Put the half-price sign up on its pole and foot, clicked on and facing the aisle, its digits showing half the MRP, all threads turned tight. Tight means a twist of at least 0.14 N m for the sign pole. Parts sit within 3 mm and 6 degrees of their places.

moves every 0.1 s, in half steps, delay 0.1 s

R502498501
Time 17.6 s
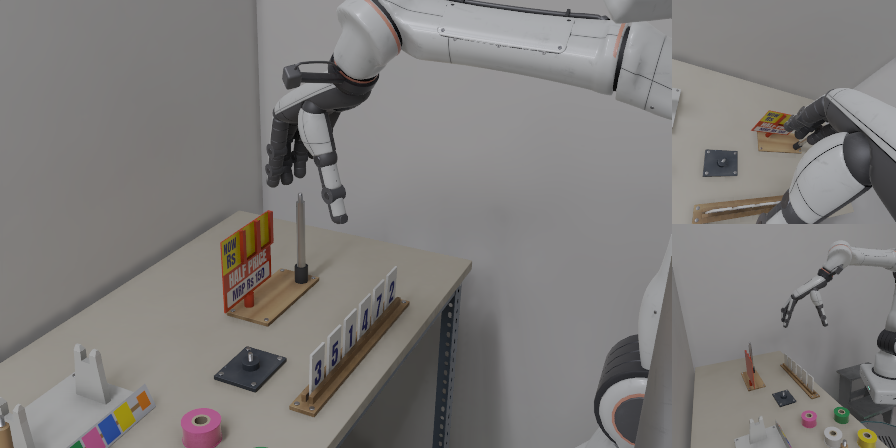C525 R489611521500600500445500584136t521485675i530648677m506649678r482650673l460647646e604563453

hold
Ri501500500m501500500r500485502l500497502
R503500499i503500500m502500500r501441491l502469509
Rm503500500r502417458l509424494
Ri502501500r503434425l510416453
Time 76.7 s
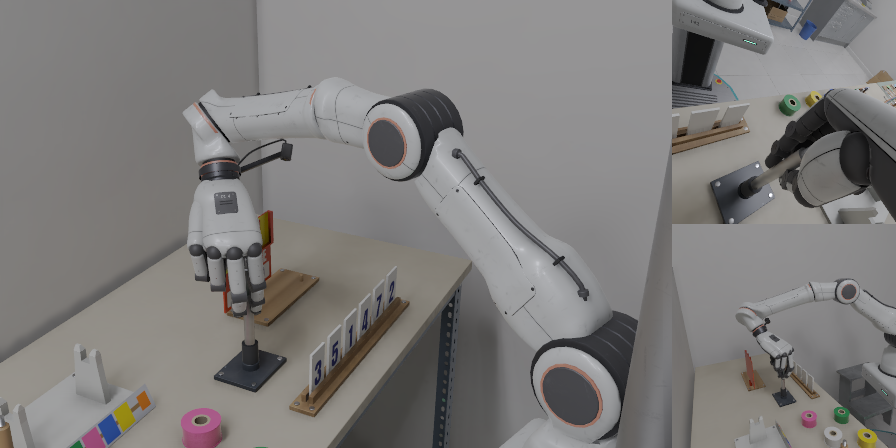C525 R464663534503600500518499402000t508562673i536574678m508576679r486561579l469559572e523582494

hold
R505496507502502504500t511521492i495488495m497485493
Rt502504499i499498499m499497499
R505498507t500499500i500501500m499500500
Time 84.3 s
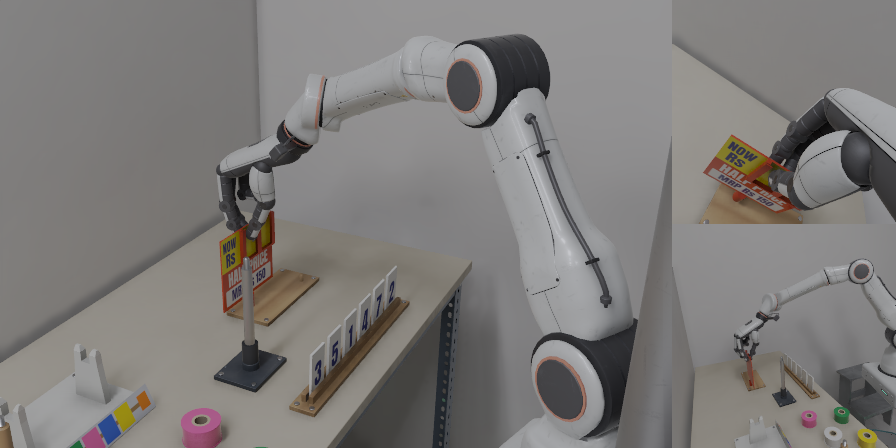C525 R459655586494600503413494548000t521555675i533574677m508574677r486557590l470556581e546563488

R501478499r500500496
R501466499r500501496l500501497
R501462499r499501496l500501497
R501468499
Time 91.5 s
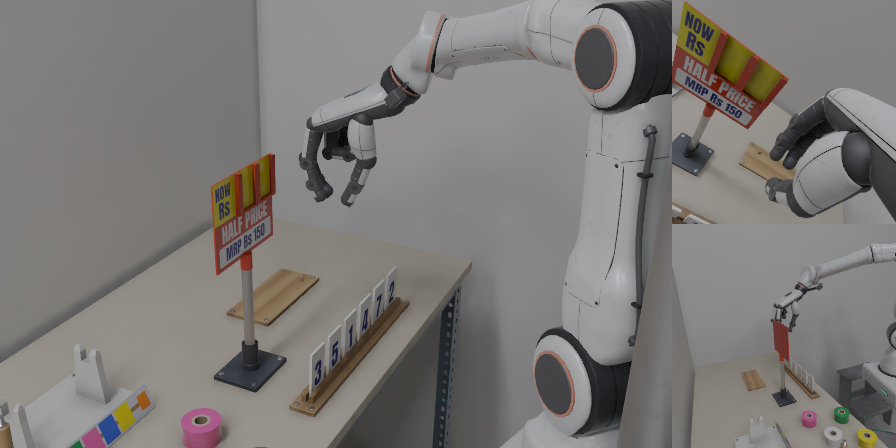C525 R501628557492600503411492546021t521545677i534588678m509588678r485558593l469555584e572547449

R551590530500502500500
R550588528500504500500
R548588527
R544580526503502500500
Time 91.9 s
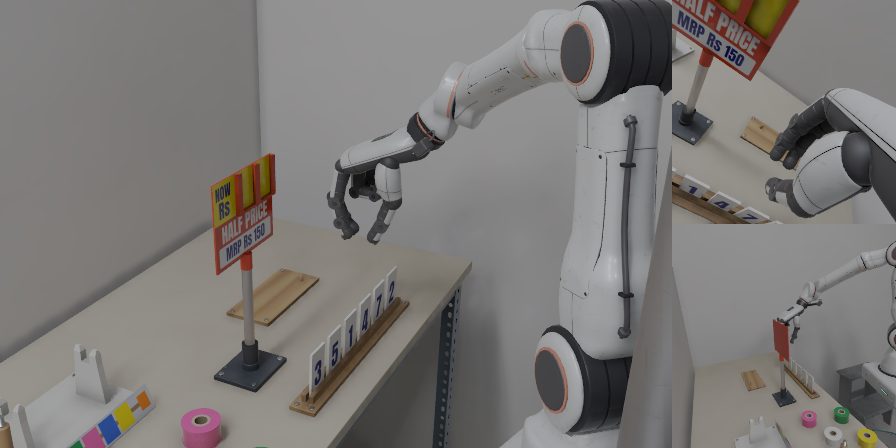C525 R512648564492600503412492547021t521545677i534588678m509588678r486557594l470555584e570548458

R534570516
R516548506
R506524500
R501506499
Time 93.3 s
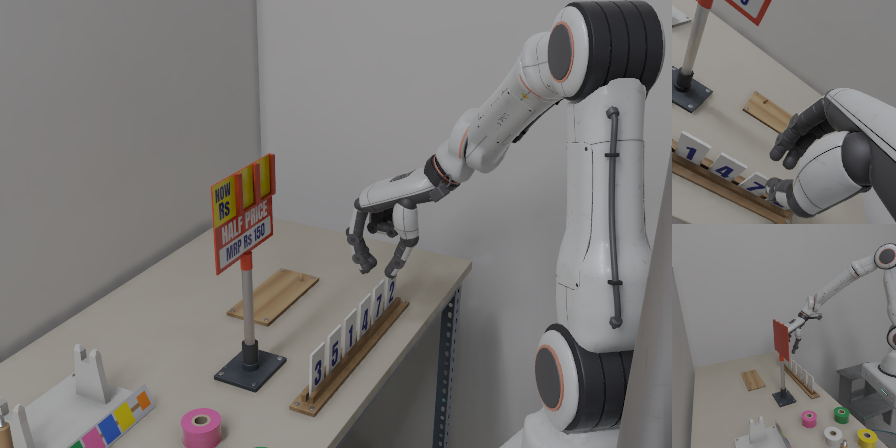C525 R519664568492600504413491548021t521545677i534588678m509588678r486557594l470555584e570550467

R500550500t500501500i499500500m500499500r501500500l501500500
R501540499t501505499i500498500m500498500r500500498l500500499
R501522499t501509498i499496499m500496499r500500496l501500496
Rt501513496i499494498m499494497
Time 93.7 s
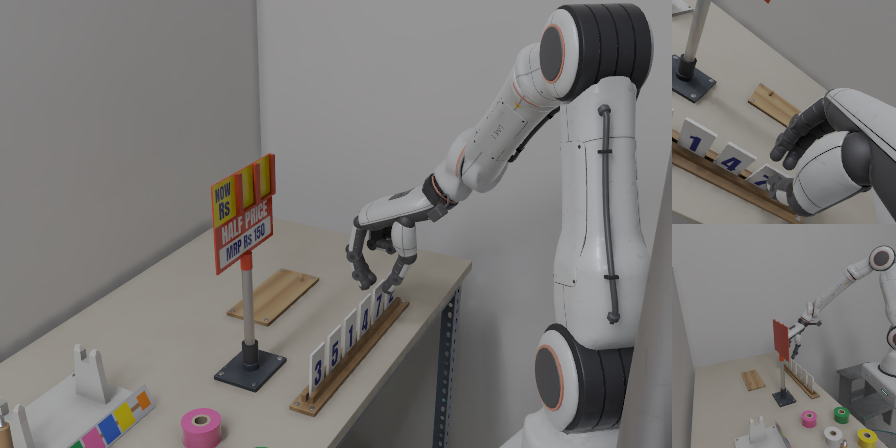C525 R519673568492600504413491548017t521548676i533587678m509586677r486557593l470555584e569551472

Rt499496501i500501500m500501500r500500502l500500502
Rt499496501i501501501m500501501r500501501l500500502
Rt500502500i500499500m500498500r500501497l500501498
Rt501510498i499495499m500495499l501501496
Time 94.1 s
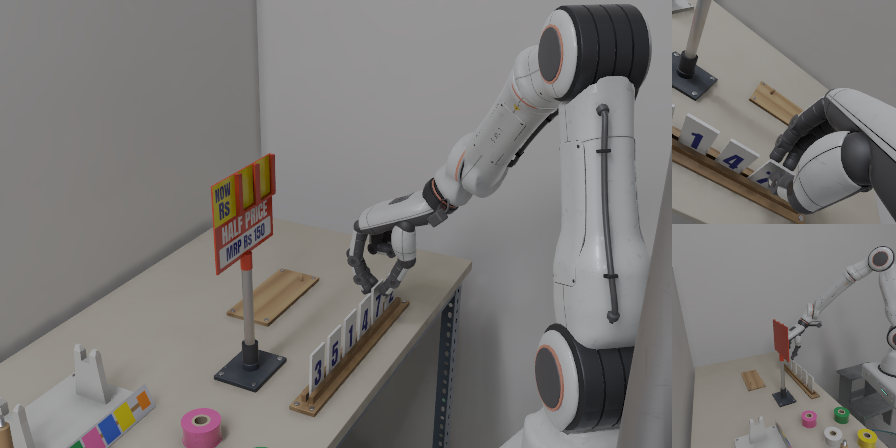C525 R519674568492600504413491548011t521552675i533584677m509584677r486557592l470555583e569552473

Rt500496502i501501501m500501501r500500504l500500503
Rt499491503i501500502
Ri501499501m500503501
Ri500495500r500500501
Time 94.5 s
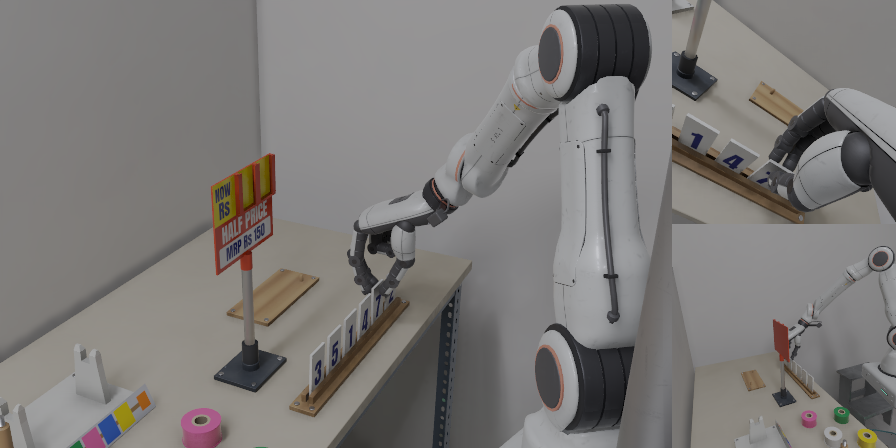C525 R519674568492600504413491548010t522552676i534583678m509583677r486557593l470556584e569552473

Ri500494500
Ri500495500
Ri500495500
Rt501507498i499498499m500498499r500500499l501500499
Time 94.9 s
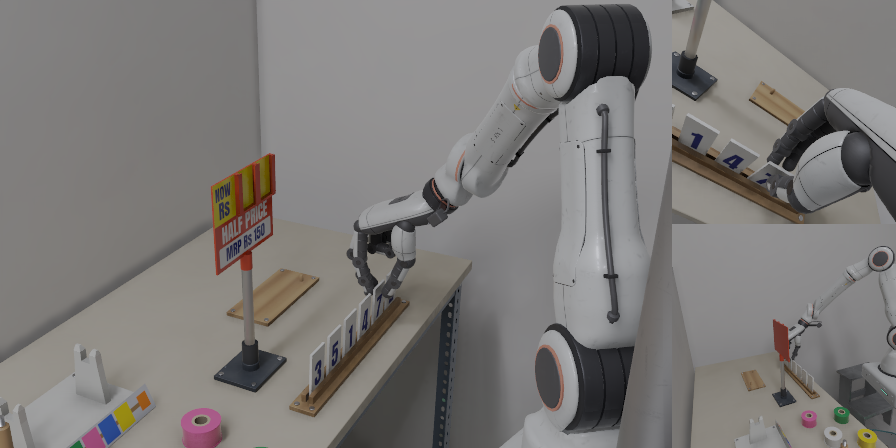C525 R519674568492600504413491548011t521549677i534577678m509585678r486557594l469556585e569552473

Rt500503500i500498500m500499501r500499500l501500500
Rt500505500m500496501
Rt500498501i500499500
Rt500498500m500494500
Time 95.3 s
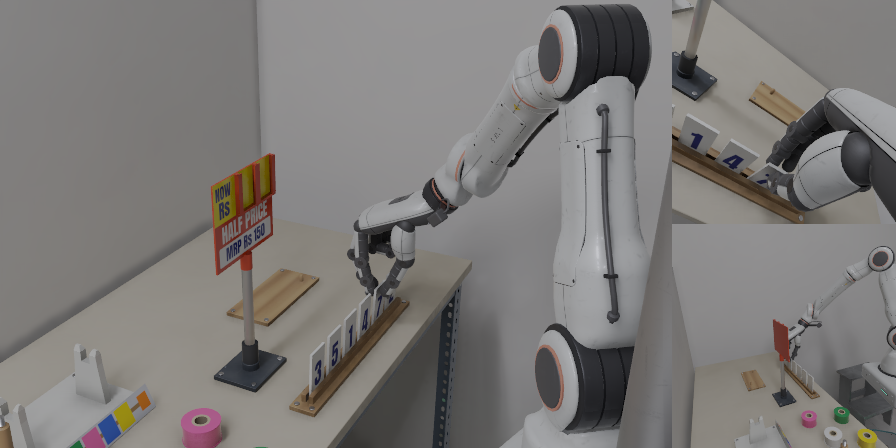C525 R519674568492600504413491548005t521552677i534575679m509583678r486557594l470556584e569552473

Rm500494500
Rm500494500
Rt500507499i499497499m500499499r500501499
Rt501513497i499494498m500498497r500501496l500500497
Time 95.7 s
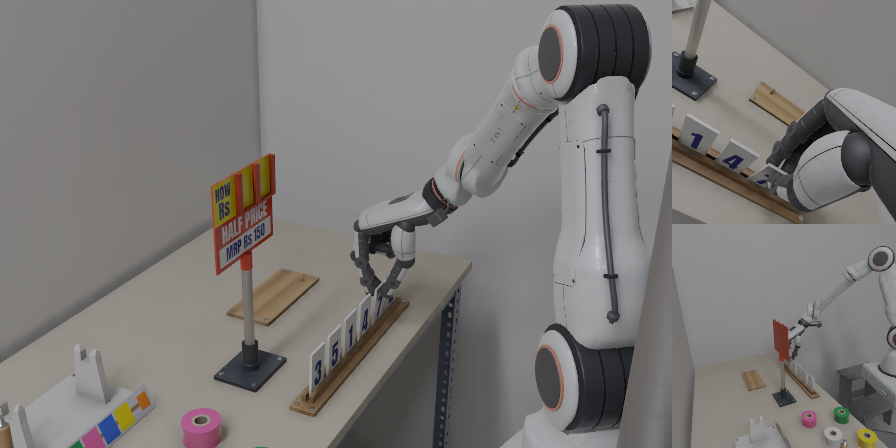C525 R519674568492600504413491548004t521550677i534574678m509575679r486557594l470556585e569552473

Rt501517495i498492497m500495496r500500496l501500496
Rt501514496i498491497r500500496
R501486499m499493497r500500496l501501496
R501472499r500500496
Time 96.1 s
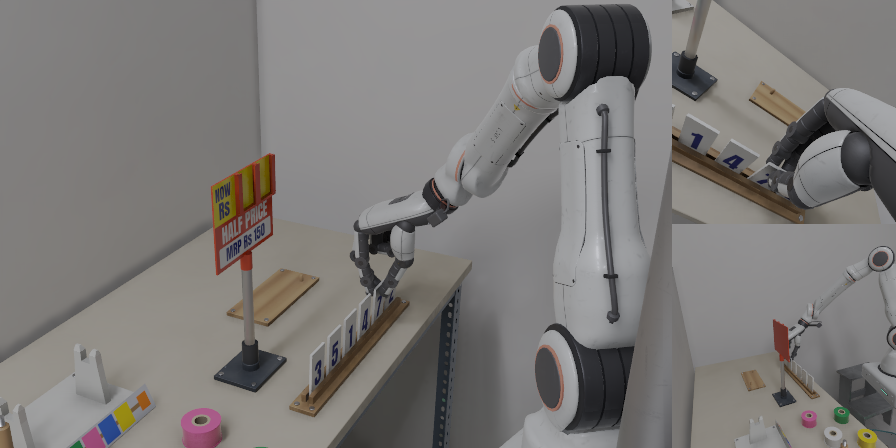C525 R519674568492600504413491548000t521554676i534574678m509576677r486557590l470556581e569552473

R501464499t501514495m499494497r499501496l500501497
R500468497r499501496l500501497
R500482500
R500494500m500495498r500501496l500501497
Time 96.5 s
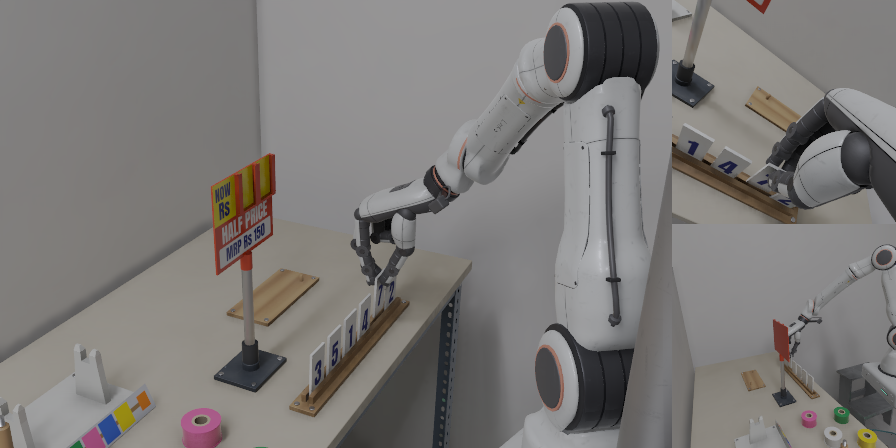C525 R519668568492600504413491548000t521554676i534573678m509575677r486558584l470557577e569550469

hold
Ri498491497r500502498l500501498
R500494497
R501474499m499494497r499502499l500501499
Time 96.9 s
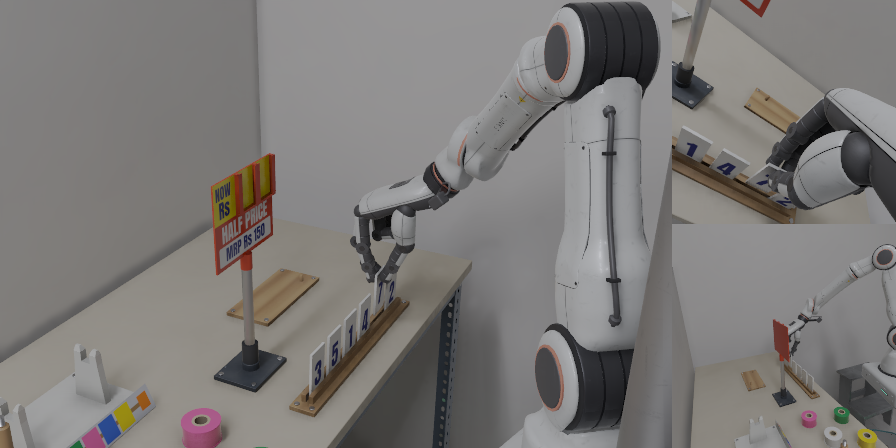C525 R519667568492600504413491548000t521554676i534573678m509576677r486559581l469559573e569550469

R500448497
R493422493
R481408486500502500500
R465408477
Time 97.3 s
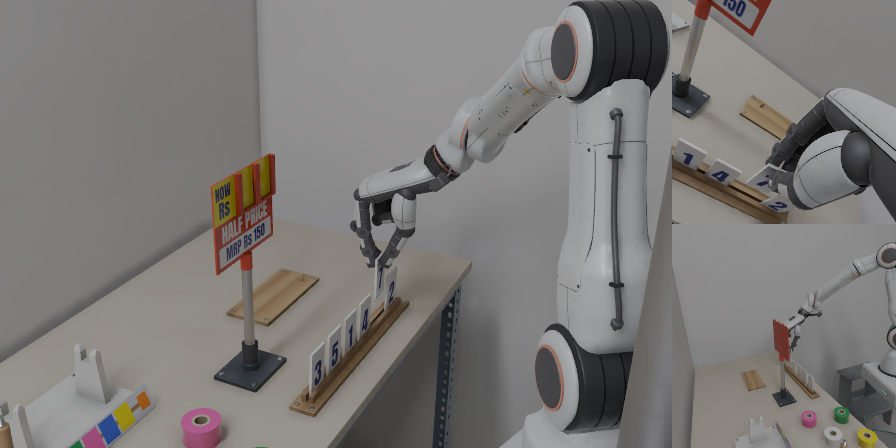C525 R518657568492600504413491548000t521554676i534572678m509576677r485560580l469560573e570549463

R453414469499500499500
R446418465499500499500
R443418462
R443420462
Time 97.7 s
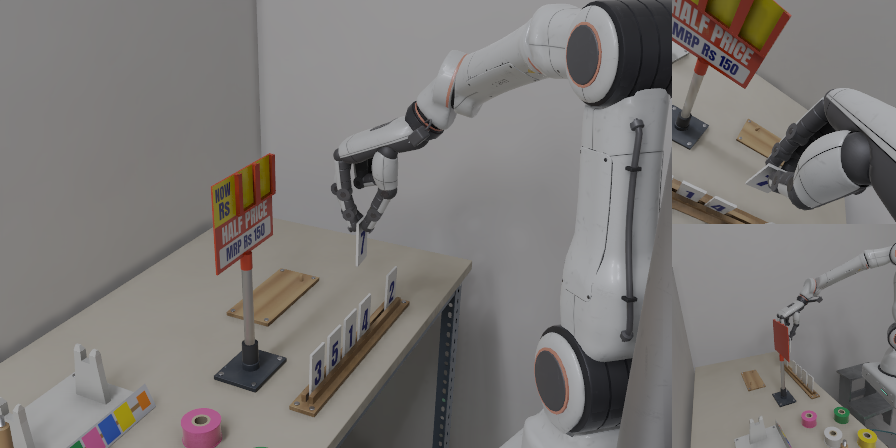C525 R508638562493600504413492549000t521554676i534572678m509576677r485560580l469560573e571547452

R444420464497502500500
R445420462
R445420462t503515495r500501499
R446424465
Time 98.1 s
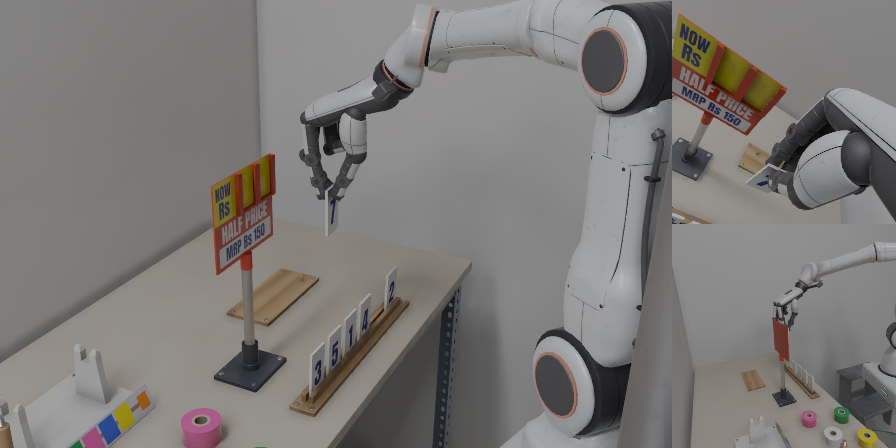C525 R496620553493600503414493550000t521554676i534572678m509576677r485560580l469560573e573547445

R444422464497500500500
R443420462
R444420464
R447422463500502500500m500495498
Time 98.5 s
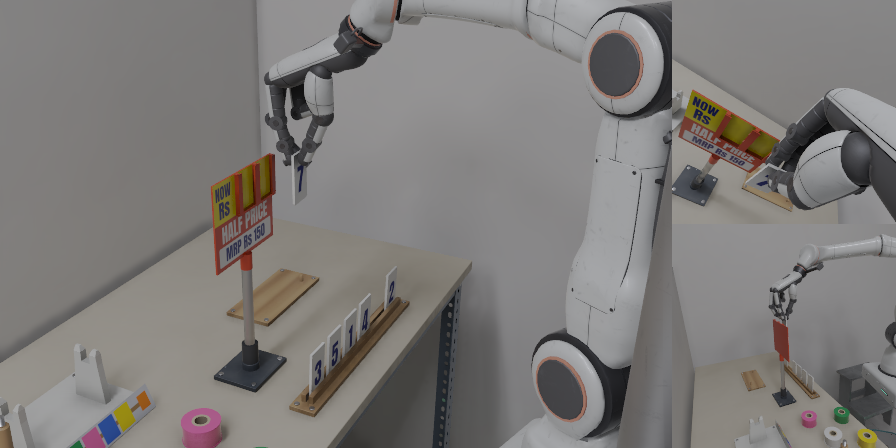C525 R483603545494600503414493551000t521554676i534572678m509576677r486561579l469560572e573547444

R445422462
R446426465497500500500
R449434468497500500500
R465474477
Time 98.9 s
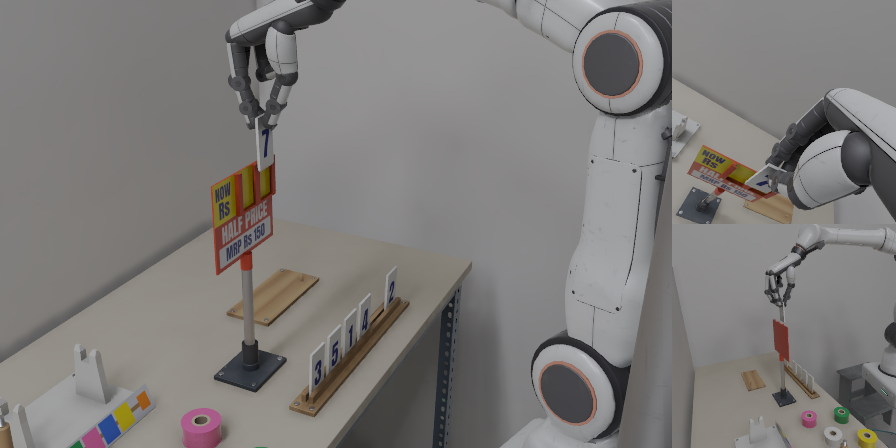C525 R471586537495600502415494552000t521554676i534572678m509576678r486561579l469560572e571547447

R485512487
R497520497
hold
R503500500
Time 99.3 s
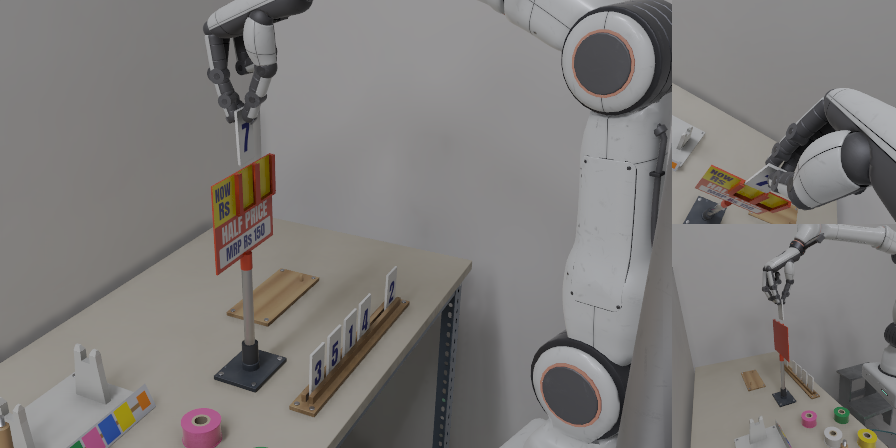C525 R466585534495600502415495552000t521554676i534572678m509576678r486561579l469560572e570547448

hold
hold
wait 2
R504500498
hold
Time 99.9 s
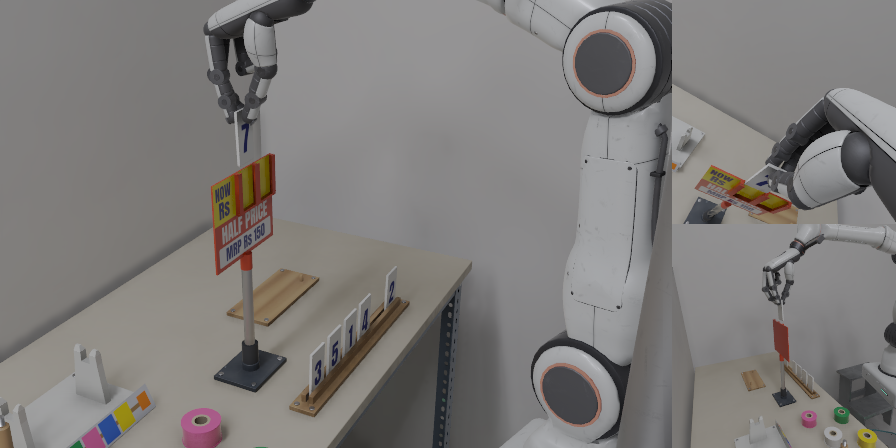C525 R466585534494600502415494552000t521554676i534572678m509576678r486561579l469560572e570547448

R503498500i497491496m499495498
hold
hold
R503504503500506503500
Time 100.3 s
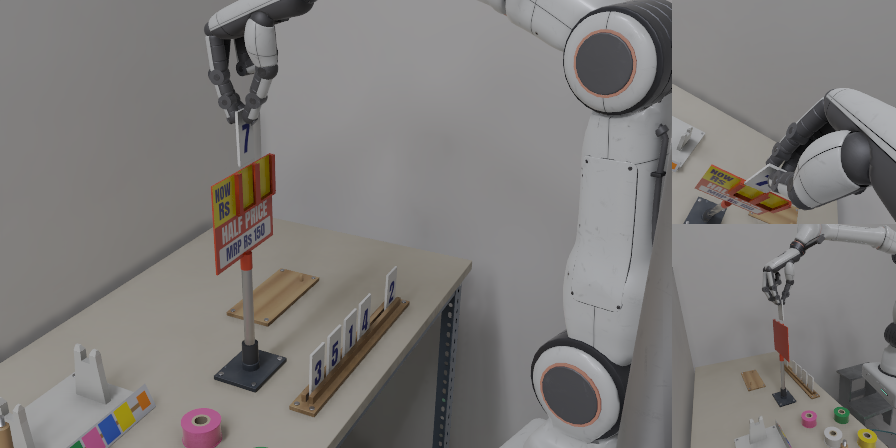C525 R466585534494600502415494552000t521554676i533572678m509576678r486561579l469560572e570547448

R503506505503510505500
R503504503
hold
hold
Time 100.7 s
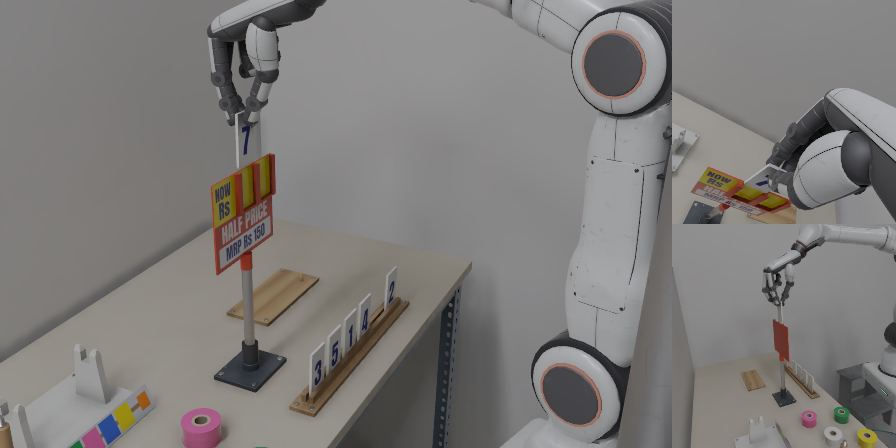C525 R466586535492600503417492555000t521554676i533572678m509576678r486561579l469560572e571547446

hold
R500502500501500499500
R500506500503500497500
R501510499
R503510500
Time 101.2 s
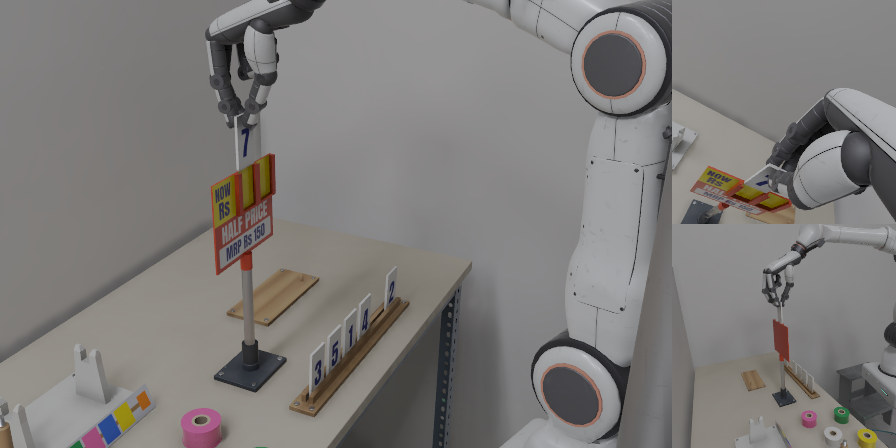C525 R466587535494600504417492555000t521554676i533572678m509576678r486561579l469560572e571547446

R503510500
R503512500
hold
hold
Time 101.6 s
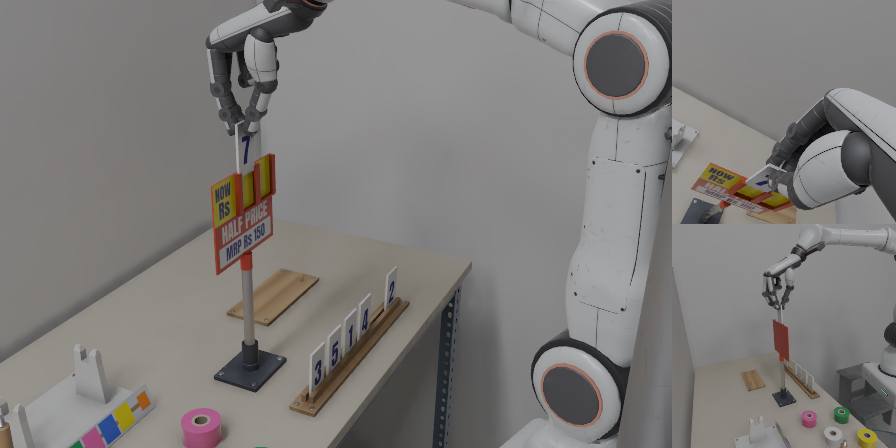C525 R466590535494600504417492555000t521554676i533572678m509576678r486561579l469560572e572547446

hold
R501518499
R500536500503500500500
R500548500
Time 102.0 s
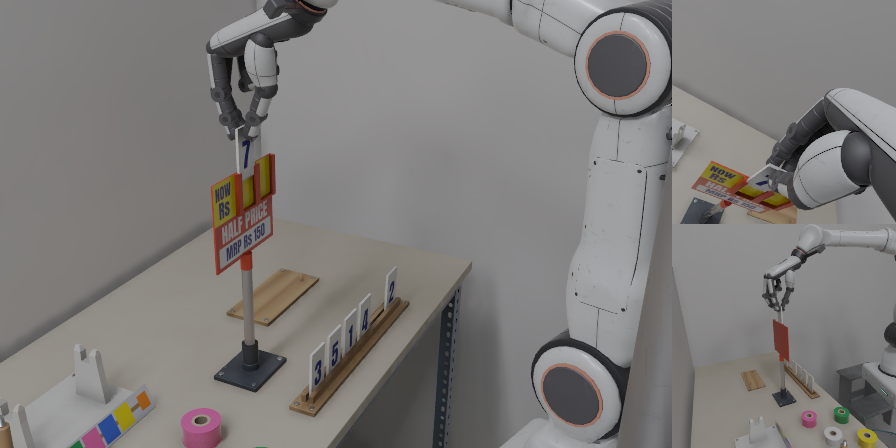C525 R466593535494600505417492555000t521554676i533572678m509576678r486561579l469560572e572547446

R503546500
R503536500
R503524500
R503512500
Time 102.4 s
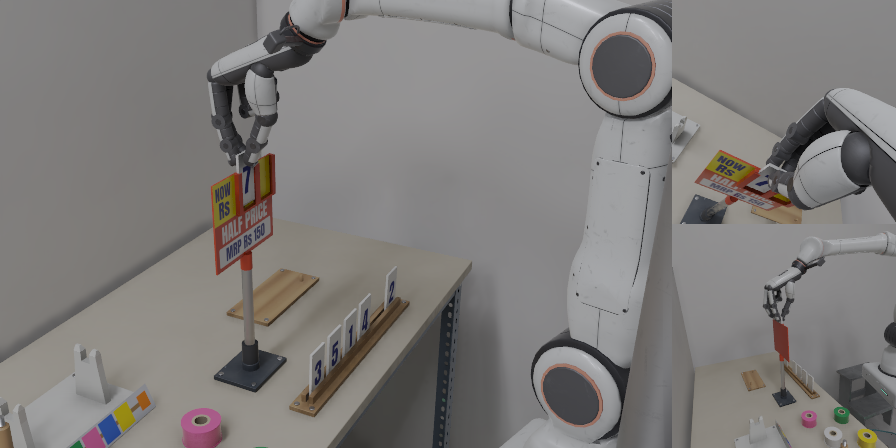C525 R465602535494600506417492555000t521554676i533572678m509576678r486561579l469560572e573547445

R503502500
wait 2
Rt503511496i498493497m500496498
Rt501504499i499498499m500499499
Rt500499500i500501500m500501500
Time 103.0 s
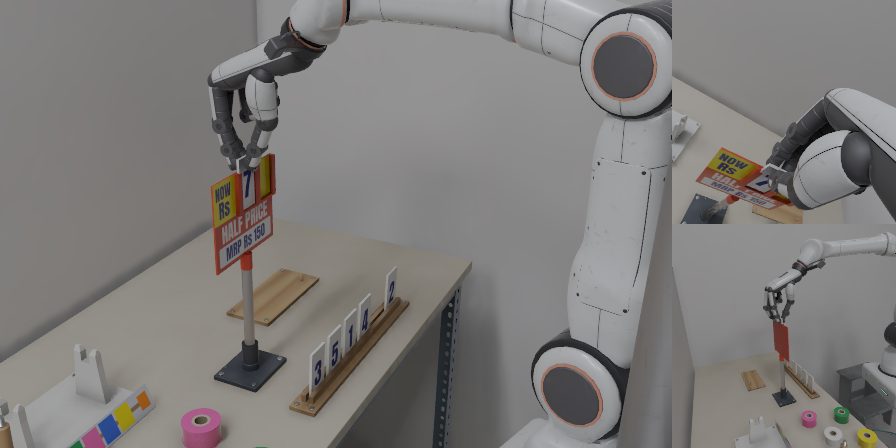C525 R466603535494600506417492555000t521554676i533572678m509576678r486561579l469560572e573547445

Rt500499500i500501500m500501500
Rt500498500i500502500m500502500
Rt500498500i500502500m500503500
Rt500495500i500507500m500506500r500499502l500499502
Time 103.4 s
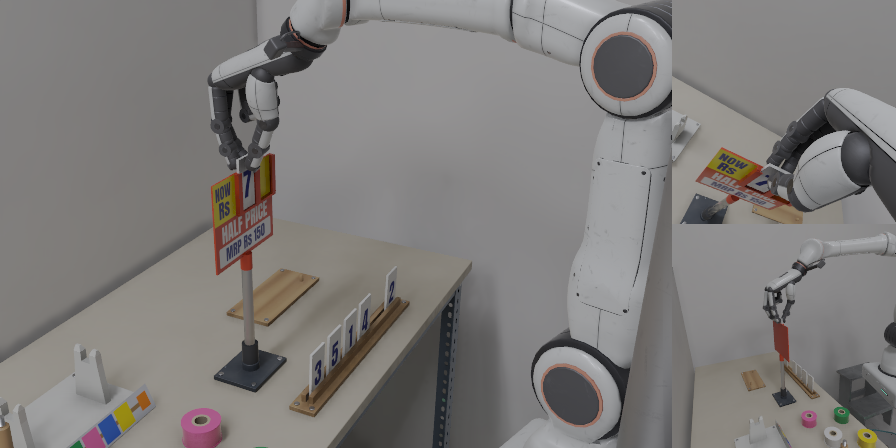C525 R466603535494600506417492555004t521551676i533575678m509578678r486561579l469560572e573547445

Rt500497500i500509500l500500504
Rt501499500r500497508l501498505
Rr500498506l502497508
Rm500501500
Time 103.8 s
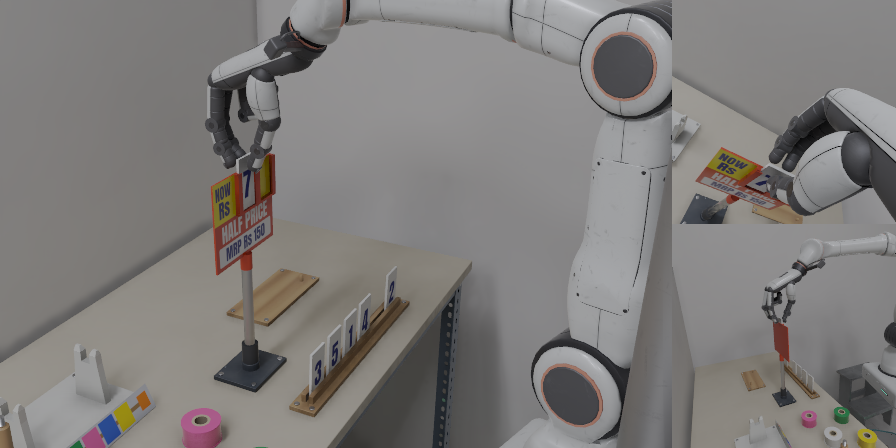C525 R466603535494600506417492555014t521548676i533584678m509584678r486558585l469558577e573547445

Rr500500503l501498504
R501494499t500498500i500503500m500503500r500500503l500500502
R501472499500498500500t500497500i500504500m500504500r500500503l500500502
R507450495t500497500r500500503
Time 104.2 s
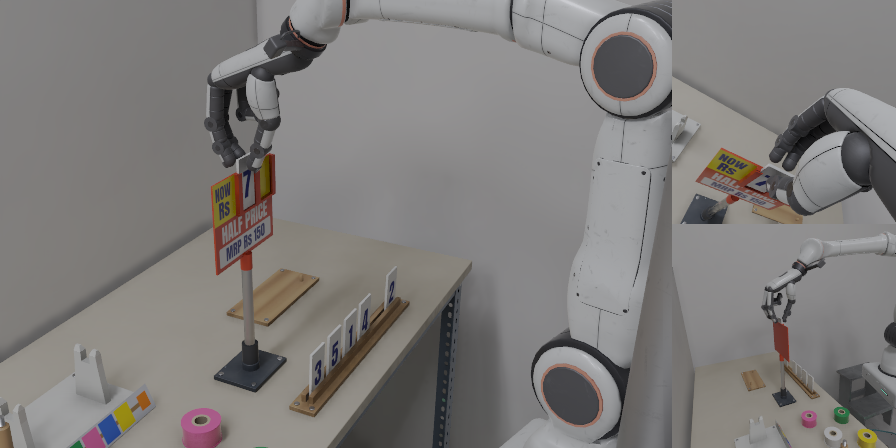C525 R465602535494600505417492555017t521547676i533586678m509586678r486558590l469556583e573547445

R531454474r500500503
R554476451500498500500
R561522455500496500500r500499502
R557566475
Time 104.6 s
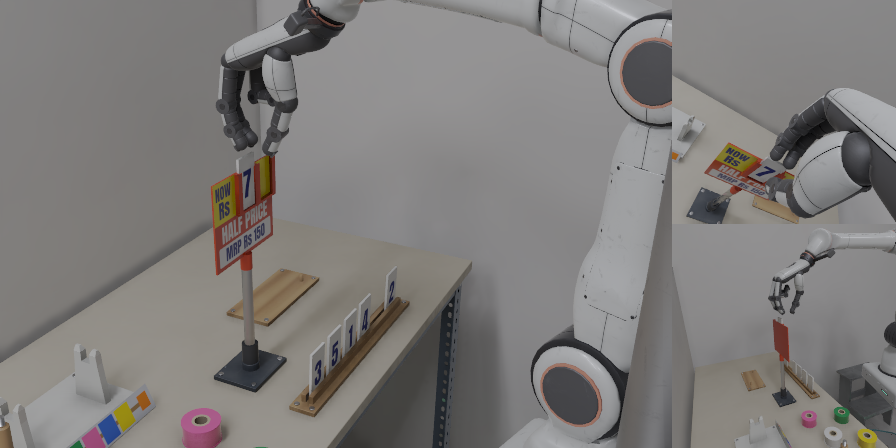C525 R473595528493600506416491554022t521545676i533588678m509588678r486558593l469556584e578547439

R550596491497496500500
R547600499
R541598502499498499500
R539600505499498499500
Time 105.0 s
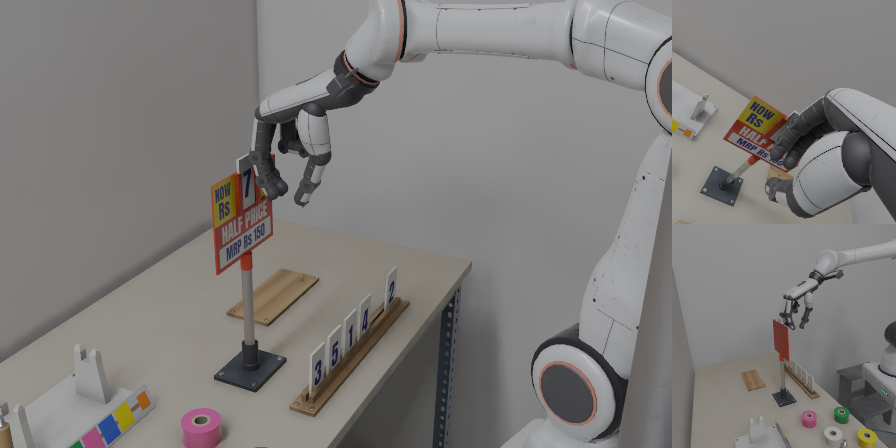C525 R484615526492600505415491552022t521545676i533588678m509588678r486557594l469556584e584548431

R536598508500498500500
R539602508500498500500
R537600506500496500500
R536598508
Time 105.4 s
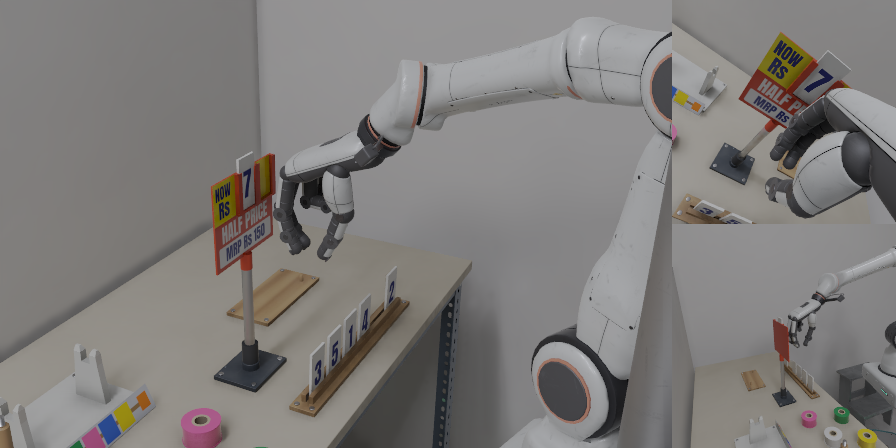C525 R492638528492600504414491550022t521545676i533588678m509588678r486557594l469556584e583548430

R536596508500498500500
R533592505
R523576504
R511554502
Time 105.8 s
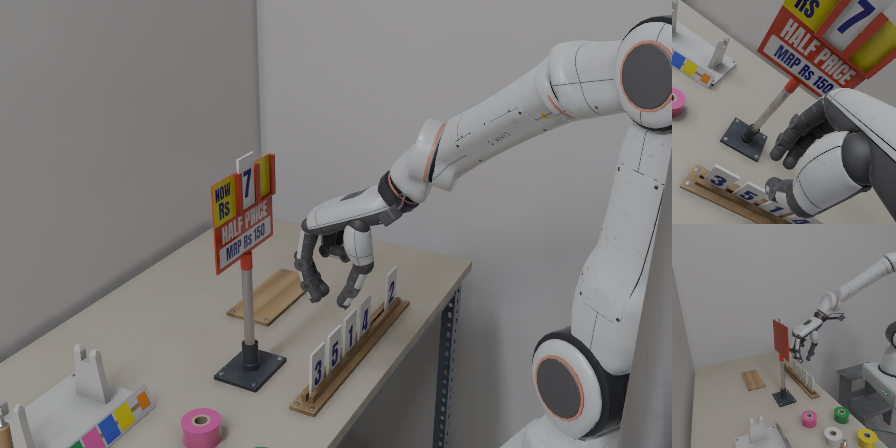C525 R499659529492600504413491548022t521545676i533588678m509588678r486557594l469556584e578547435

R504526501
hold
R501498499
hold
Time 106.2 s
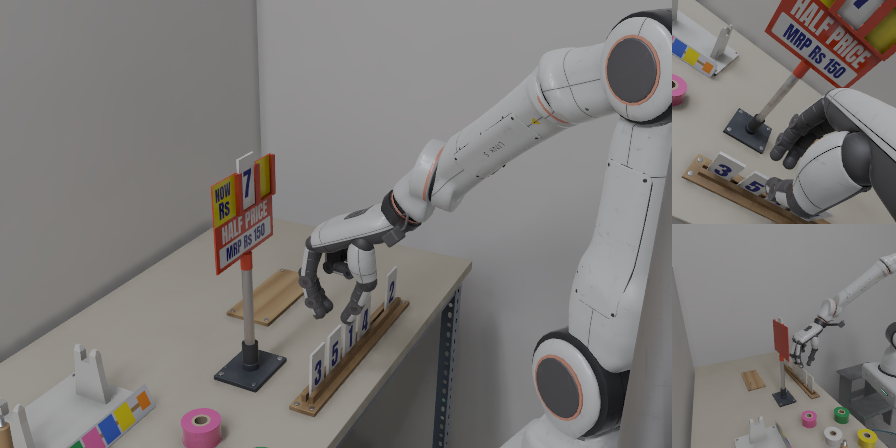C525 R499664529492600504413491548022t521545676i533588678m509588678r486557594l469556584e576547439

hold
hold
R500498500
R497498500500498500500
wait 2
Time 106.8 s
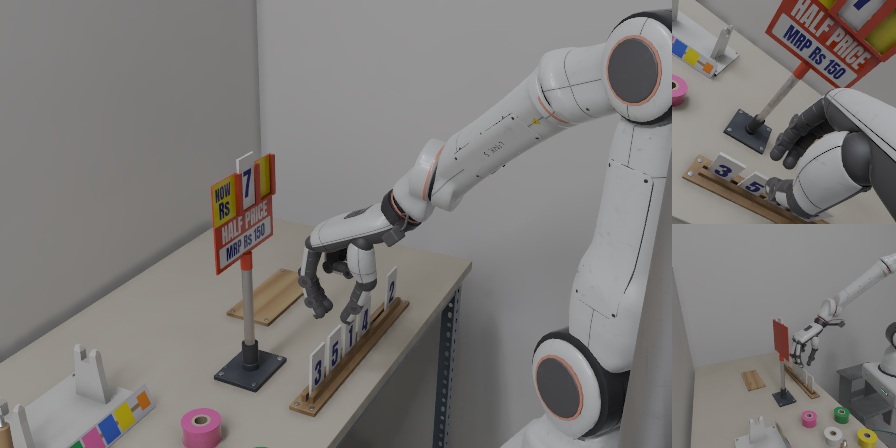C525 R499664529492600504413491548022t521545676i533588678m509588678r486557594l469556584e576547439

hold
R501522499501502501500t500501500i500499500m500499500
R501544499t500506499i500497499m500497499r500501498l501500499
R503550500t500501500i500499500m500499500r500501500l501500500
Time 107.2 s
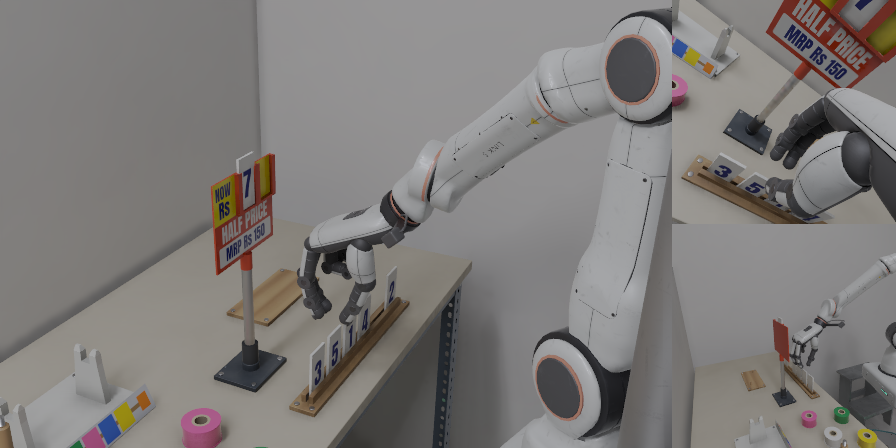C525 R499666529492600505413491548022t521545676i533588678m509588678r486557594l469556584e576547440

R501540501t500505499i500497499m500497499r500500498l501500499
R503522500t500499500i500499500m500499500r500500501l500500501
R501506499t500503500m500498500r500500499l500499500
Rt501507498i500497499m500497499r500501496l500500497
